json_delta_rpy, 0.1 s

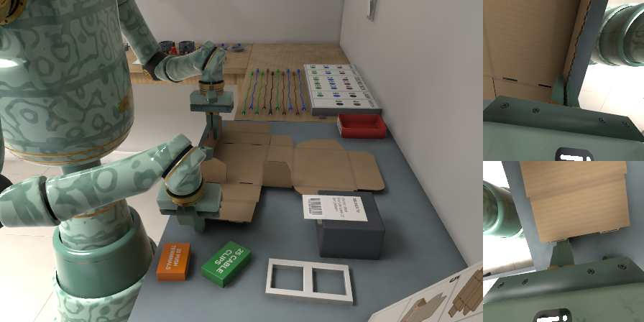R 352 -209 20, 2 37 -93, 100 -3 2, 0. L 326 144 51, -1 -8 -100, -100 4 0, 3. Base. Camera 506 -801 518, -9 86 -50, 100 10 -2

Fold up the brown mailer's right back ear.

{"right": {"position": {"x": -0.1, "y": 4.1, "z": 13.0}}, "left": {"grip": 0.00}}
